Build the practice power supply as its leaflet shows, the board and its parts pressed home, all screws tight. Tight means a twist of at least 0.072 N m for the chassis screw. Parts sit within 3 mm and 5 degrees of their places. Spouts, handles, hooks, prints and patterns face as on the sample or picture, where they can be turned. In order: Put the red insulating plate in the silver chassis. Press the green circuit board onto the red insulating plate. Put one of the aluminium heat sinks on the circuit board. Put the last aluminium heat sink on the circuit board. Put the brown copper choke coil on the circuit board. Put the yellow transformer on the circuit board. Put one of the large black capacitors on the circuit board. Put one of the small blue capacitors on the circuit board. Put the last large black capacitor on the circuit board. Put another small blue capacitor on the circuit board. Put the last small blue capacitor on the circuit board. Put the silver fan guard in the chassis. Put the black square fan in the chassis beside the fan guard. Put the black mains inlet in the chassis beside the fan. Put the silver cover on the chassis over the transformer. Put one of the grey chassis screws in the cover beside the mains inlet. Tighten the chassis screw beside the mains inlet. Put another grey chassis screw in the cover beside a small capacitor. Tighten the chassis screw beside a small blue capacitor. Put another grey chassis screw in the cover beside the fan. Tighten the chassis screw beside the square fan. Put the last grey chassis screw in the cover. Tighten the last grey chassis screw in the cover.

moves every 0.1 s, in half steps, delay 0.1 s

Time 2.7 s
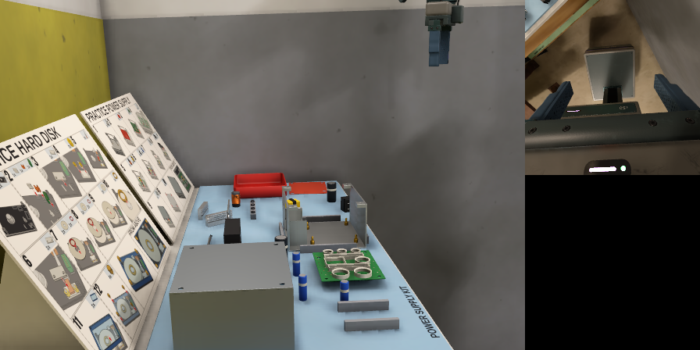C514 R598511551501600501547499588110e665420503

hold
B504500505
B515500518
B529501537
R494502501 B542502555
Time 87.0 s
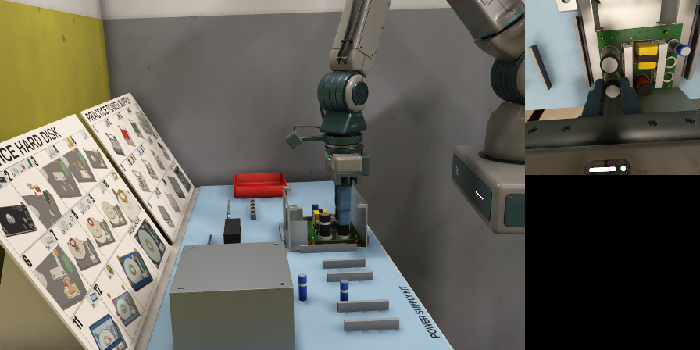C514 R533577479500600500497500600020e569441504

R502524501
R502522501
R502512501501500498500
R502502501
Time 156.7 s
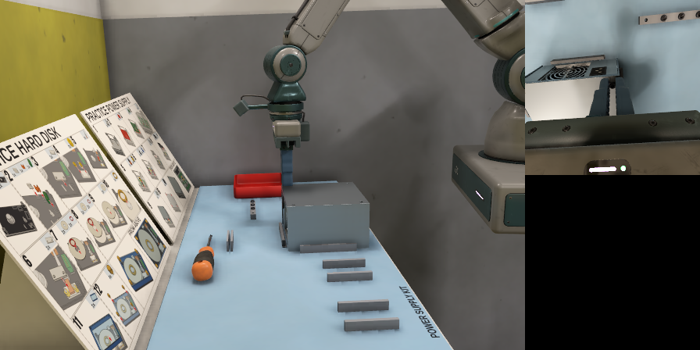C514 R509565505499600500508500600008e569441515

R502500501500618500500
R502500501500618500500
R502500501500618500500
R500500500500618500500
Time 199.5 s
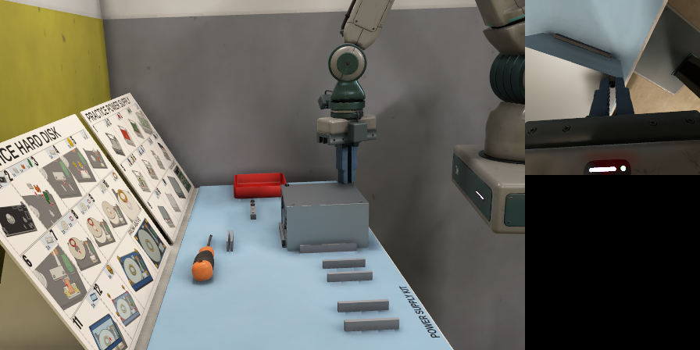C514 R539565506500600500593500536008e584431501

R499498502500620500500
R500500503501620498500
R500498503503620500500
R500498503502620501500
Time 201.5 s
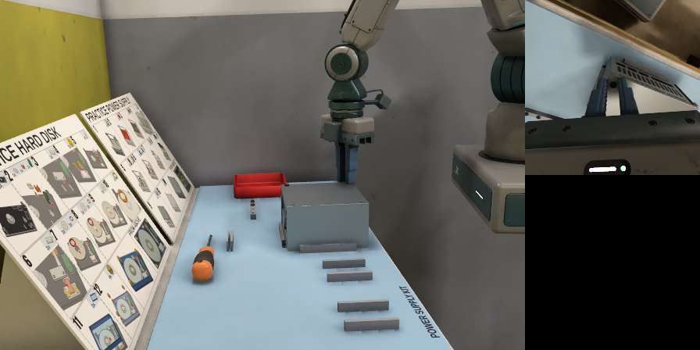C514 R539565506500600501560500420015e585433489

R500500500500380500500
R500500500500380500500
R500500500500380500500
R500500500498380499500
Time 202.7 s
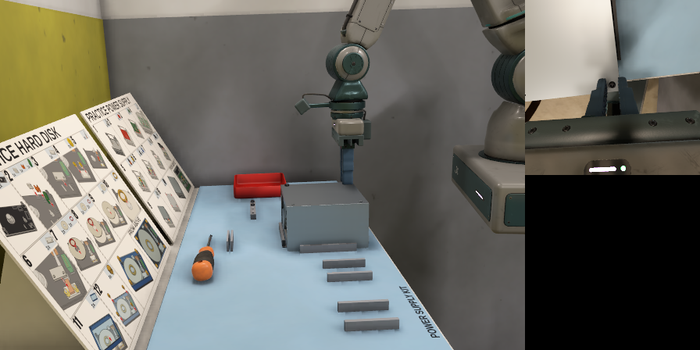C514 R539565506500600500490500600015e584431510

R500500500500382500500
R503500500500380500500
R500500500500380500500
R500500500500380500500
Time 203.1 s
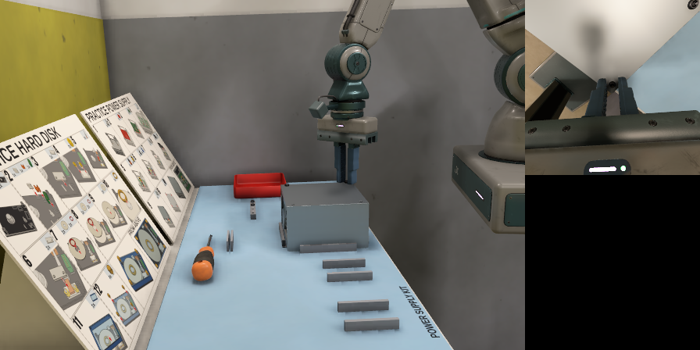C514 R539565506500600500418500557015e584431517

R500500500500380500500
R500500500500380500500
R500500500500380500500
R500500500500380500500
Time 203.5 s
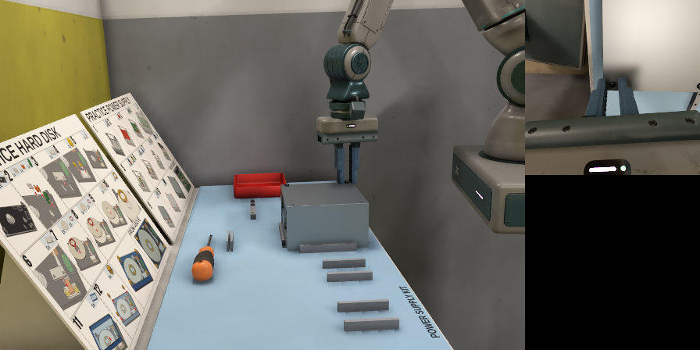C514 R539565506500600500403500475015e583433524

R500500500500380500500
R500500500500380500500
R500500500497380500500
R502500501497388500500
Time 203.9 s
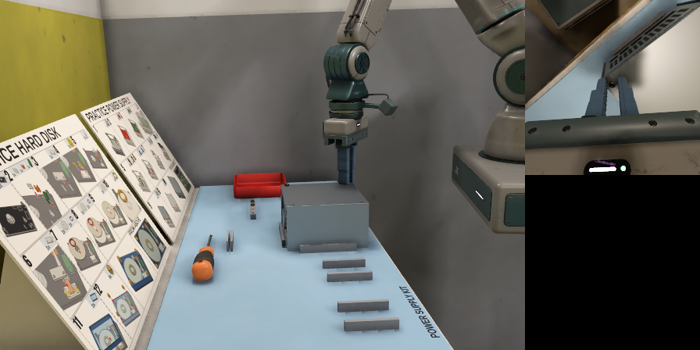C514 R539565506500600500457500410015e583435533

R502500501500428500500
hold
R500500497500496500500
hold
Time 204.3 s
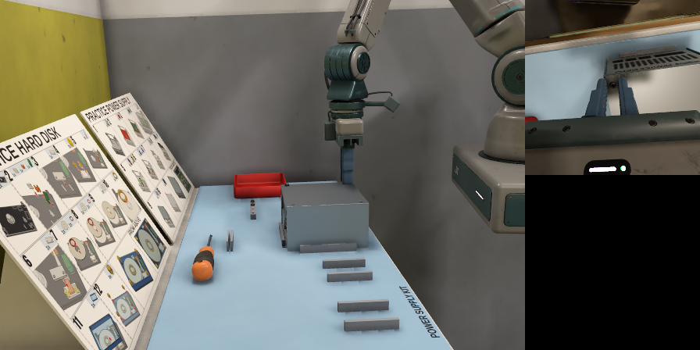C514 R539565506500600500498500400015e582438540

hold
hold
R499500502502500501485
R500500503502508501500
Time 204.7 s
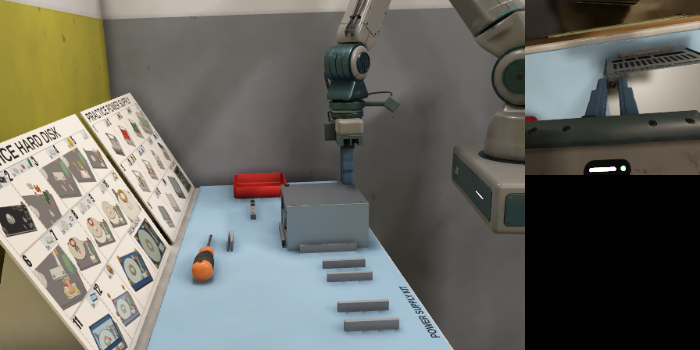C514 R539565505500600499498499400015e582438540

R502500501500548500500
R502500501500594500500
R502500501501616498500
R502500501501620498500
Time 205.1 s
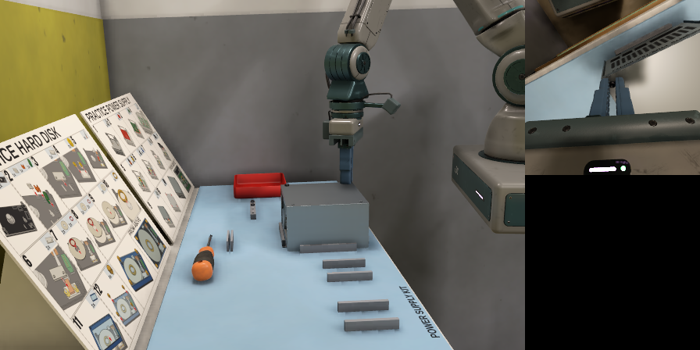C514 R539565506499600500456499410008e583436536

R502500501500622500500
R502500501500622500500
R500500500501620498500
R500500500501620498500
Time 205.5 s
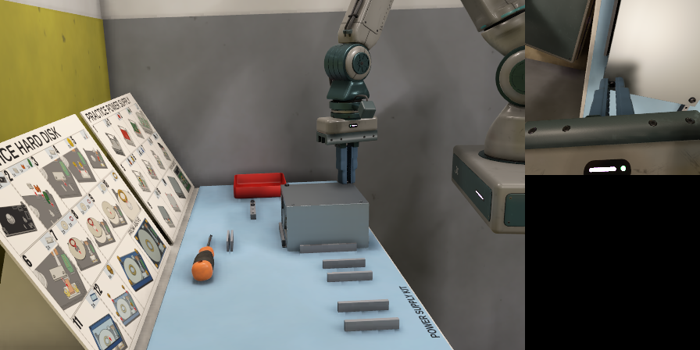C514 R539565506499600500403499476008e584433526

R500500500500620500500
R500500500500620500500
R500500500500620500500
R500500500500620500500
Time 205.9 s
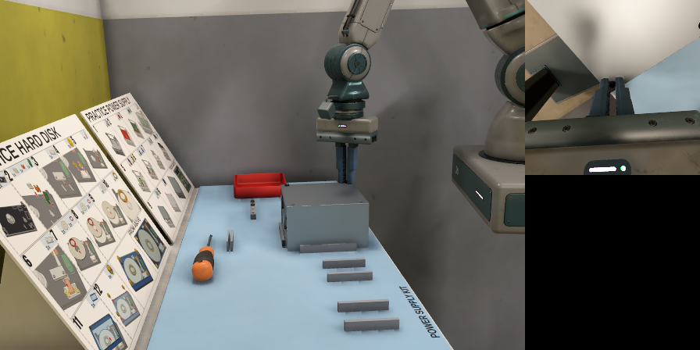C514 R539565506500600500419500558008e584431518

R499500502500620500500
R499500502500620500500
R499500502500620500500
R499500502500620500500
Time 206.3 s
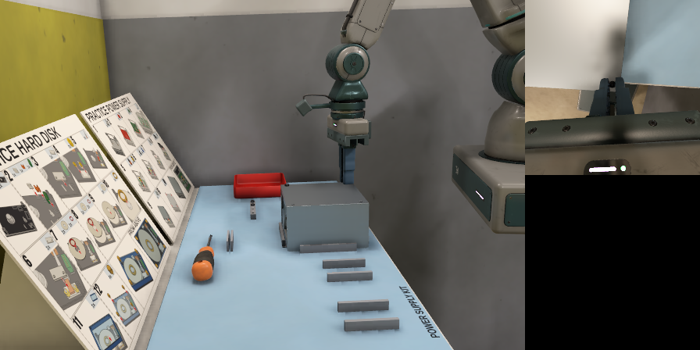C514 R539565506500600500492500600008e584431511

R499500502500620500500
R499500502500620500500
R499500502500620500500
R499500502501620498500
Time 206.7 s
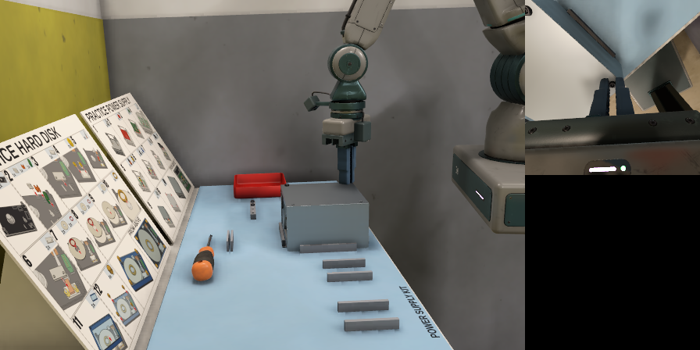C514 R539565506500600500570500571008e584431505

R500500503501620498500
R500500503500618500500
R500500503502620501500
R500500503503620500500e501504468
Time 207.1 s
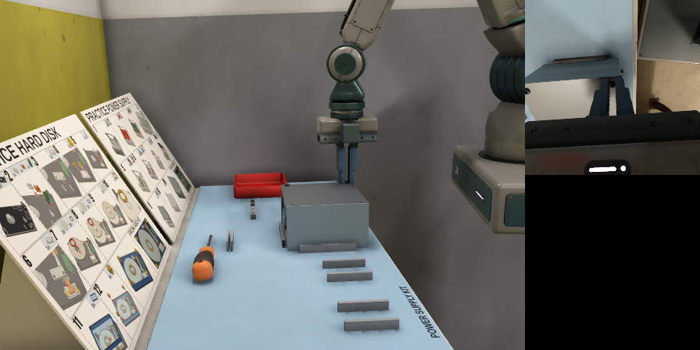C514 R539566506500600500600500493008e584431498

R500500503501620498500
R500498503500620500500
R500498503500620500500
R500498503502620501500
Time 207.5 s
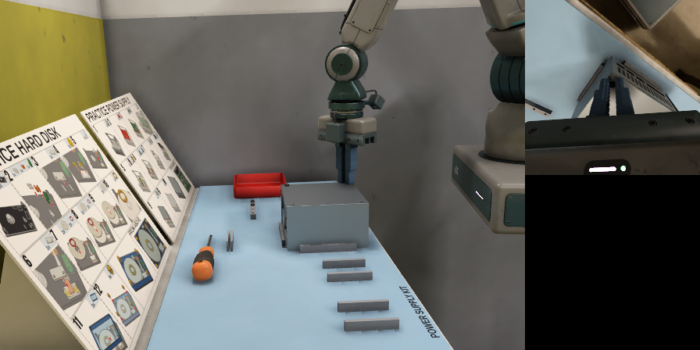C514 R539566506500600500559500419008e585432491

R500498503503620500500
R500498503501612498500
R500498503500572500500
R500498503502528501510
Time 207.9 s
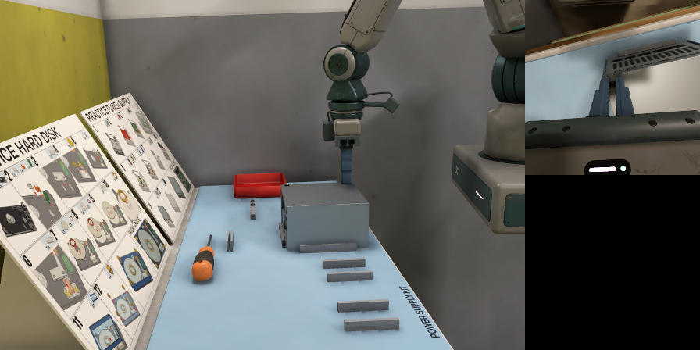C514 R539566506501600500482500402008e585434483

R500498503502504501507
R502500501500490500500
R501502498500450500500
R500502500501408498500
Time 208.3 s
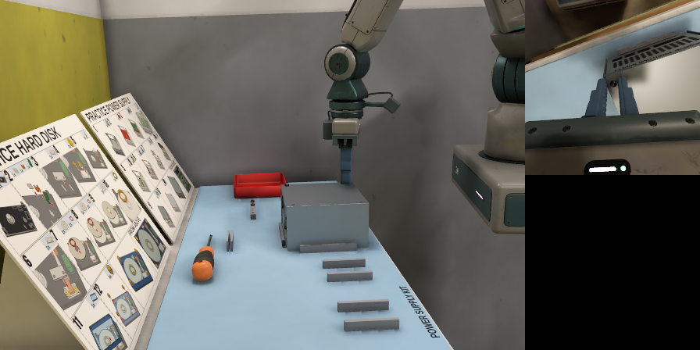C514 R539565506500600501482500402015e585435482

R500500500501386498500
R500498500500380500500
R500500500498380499500
R500500500498382499500
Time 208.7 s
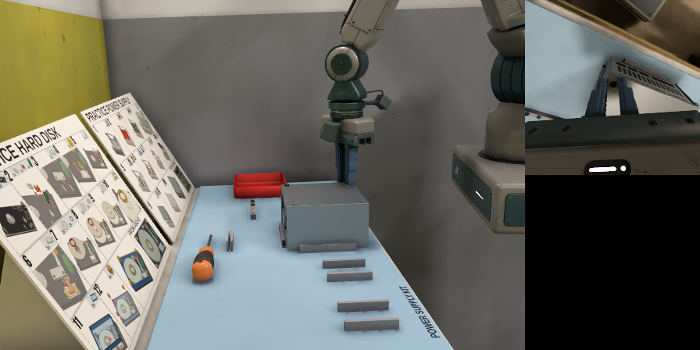C514 R539565506500600501559501420015e585433489

R500500500500382500500
R501500498500380500500
R502500501500380500500
R500500500500382500500
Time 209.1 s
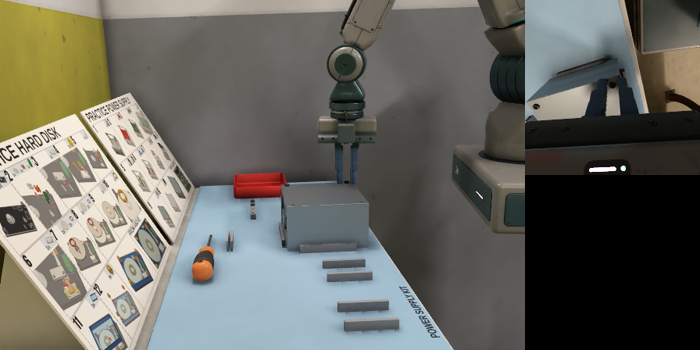C514 R539566506500600501600500493015e584431496

R500500500498382499500
R500500500498382499500
R500500500500382500500
R500500500500380500500
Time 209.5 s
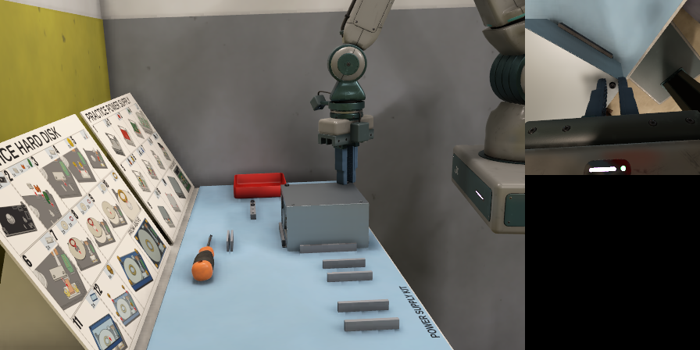C514 R539566506500600500571500570015e584431503

R500500500500380500500
R500500500500382500500
R502500501500382500500
R500500500500382500500
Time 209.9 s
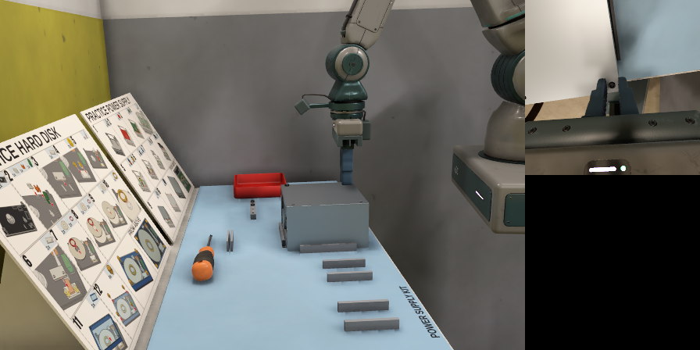C514 R539566506500600500493500600015e584431510

R500500500500382500500
R500500500500380500500
R502500501500380500500
R500500500500382500500
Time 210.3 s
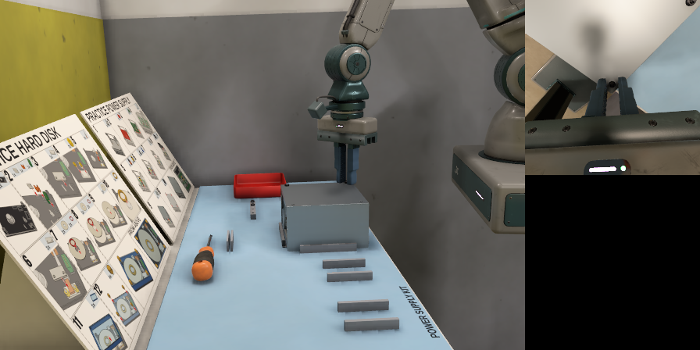C514 R539566506500600500420500560015e584431516

R500500500500382500500
R500500500500382500500
R500500500500382500500
R500500500500380500500
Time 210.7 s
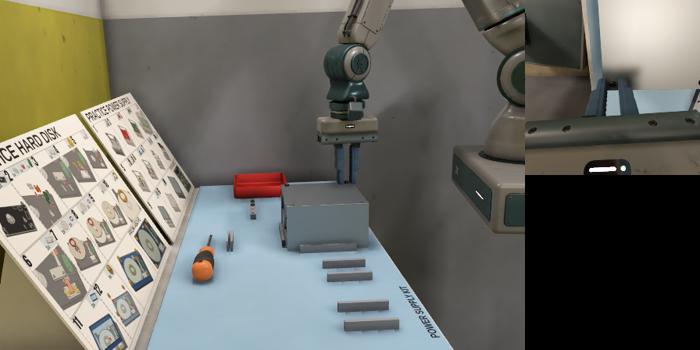C514 R539565506500600500402500479015e583433524

R500500500500380500500
R500500500500382500500
R500500500500382500500
R500500500500390500500
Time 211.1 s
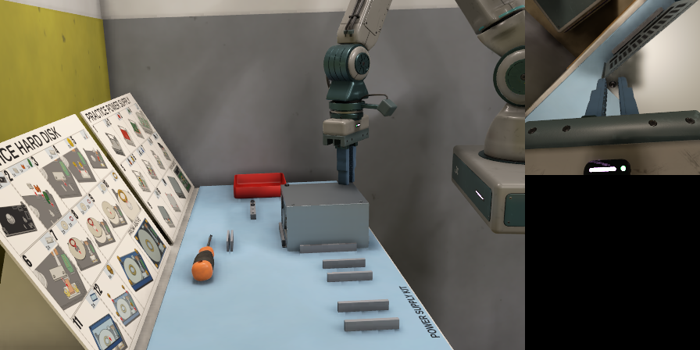C514 R539565506500600500452500412015e583435533

R500500500500428500500
hold
hold
hold
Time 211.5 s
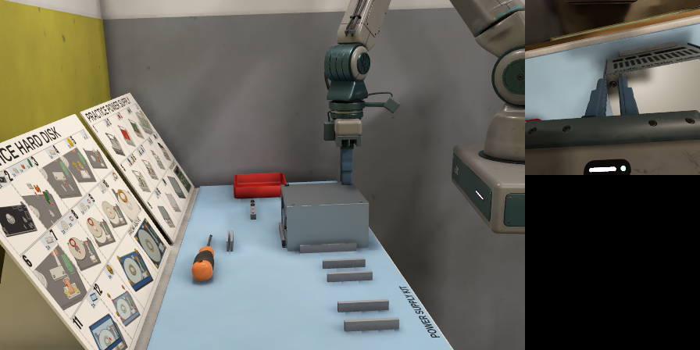C514 R539565506499600500493500400015e582437539

hold
R500500500500500500485
R500500500500508500500
R500500500500546500500
R500500500500588500500
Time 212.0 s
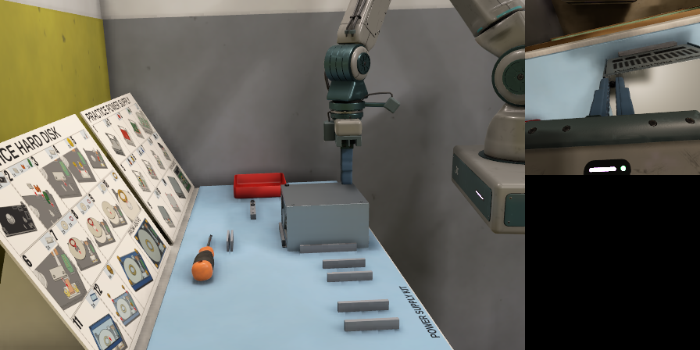C514 R539565506499600500490500400008e582437538

R500500500500610500500
R500500500500616500500
R500500500500616500500
R500500500500614500500
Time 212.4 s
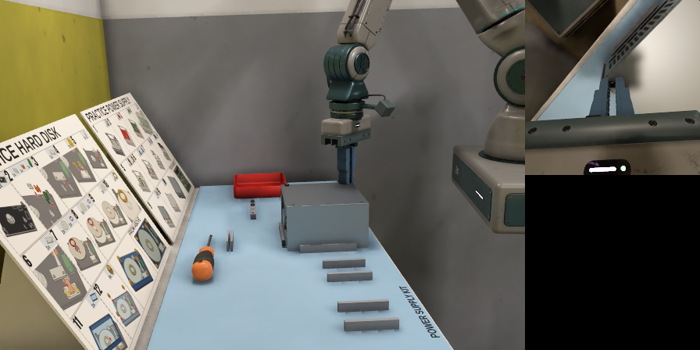C514 R539565506499600500428499431008e583434531

R500500500500614500500
R500498500500614500500
R500498500500616500500
R500498500501616498500
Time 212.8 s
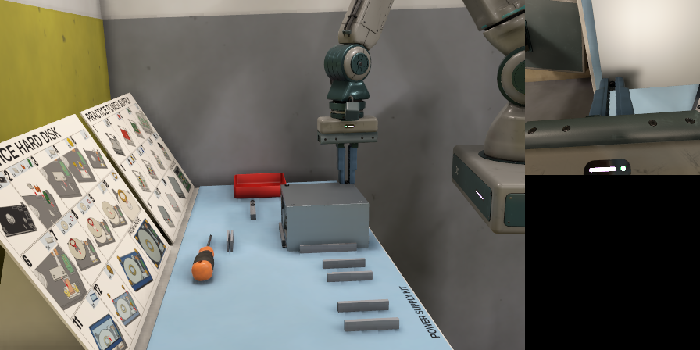C514 R539566506499600500400499506008e584432522

R500498500500614500500
R500498500500614500500
R500498500500616500500
R500498500500616500500
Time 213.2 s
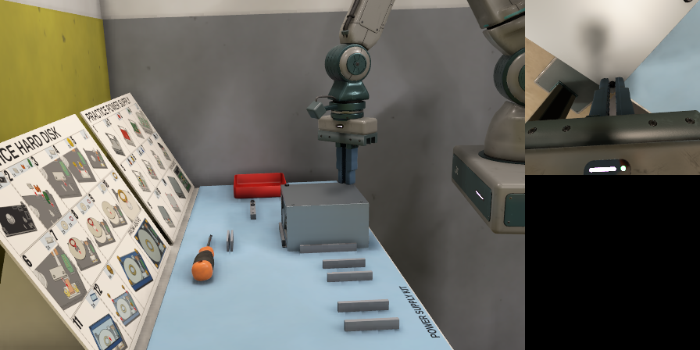C514 R539566506500600500437500578008e584431515

R499498502500614500500
R499498502500614500500
R499498502500614500500
R499498502500614500500
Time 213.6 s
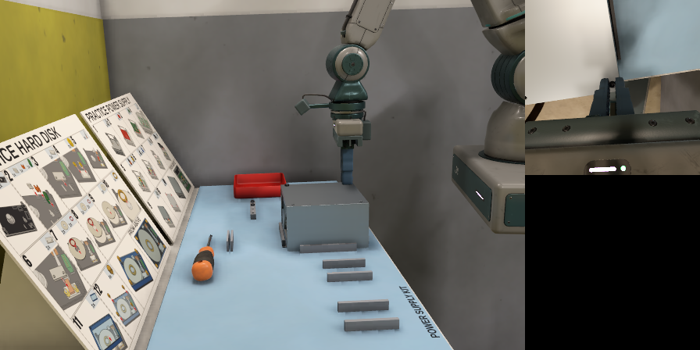C514 R539566506500600500515500599008e584431508

R499498502500614500500
R499498502500616500500
R499498502500616500500
R499498502500616500500
